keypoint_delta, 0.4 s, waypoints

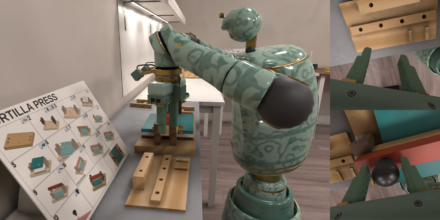R 5 236 831, -1 100 0, 16 0 99, 50. L 7 218 582, 1 100 -1, 54 0 84, 44. Base. Camera 397, 0 29 96, 100 1 0

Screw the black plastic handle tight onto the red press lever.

R499499500520501524482500477 L500500500 B500500500
